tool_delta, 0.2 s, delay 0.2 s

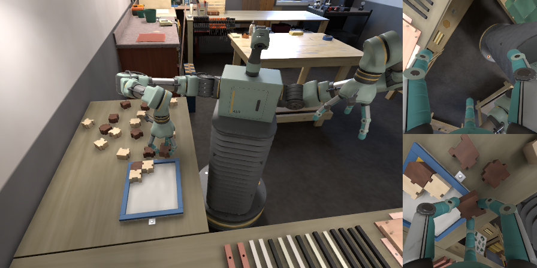R -138 616 631, -1 100 -1, 92 2 39, 43, tips 0 -31 147, 22 12 146, -28 17 147. L 490 412 576, 0 100 0, -98 0 21, 142, tips 0 82 147, 71 -41 147, -71 -41 147. Base. Camera 703, 2 64 76, 100 -3 0

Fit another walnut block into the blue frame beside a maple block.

R487480499500500579485t499514495i491494496m516486493 L500500500500500500500 B500500500
